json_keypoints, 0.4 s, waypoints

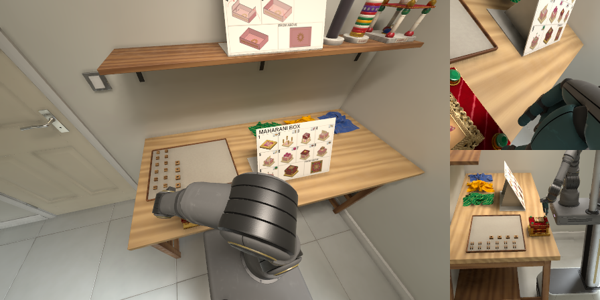R 247 162 114, 1 1 -100, 18 -98 -1, 16, tips 13 19 105, 12 60 106, 5 36 62. Base. Camera 15 142 715, 65 -15 -75, -23 -97 0
{"arm": {"points": [246.3, 161.3, 233.7, 243.7, 180.3, 113.8, 250.2, 144.5, 113.5], "thumb": [12.7, 19.1, 104.6], "index": [12.5, 59.9, 105.8], "middle": [5.5, 36.2, 61.7]}, "base": [0.0, 0.0, 0.000]}

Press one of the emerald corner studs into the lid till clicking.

{"arm": {"points": [247.6, 160.1, 233.7, 244.9, 178.9, 113.8, 251.4, 143.3, 113.6], "thumb": [12.7, 18.7, 104.1], "index": [12.1, 60.2, 105.0], "middle": [5.4, 36.2, 62.4]}, "base": [0.0, 0.1, 0.000]}
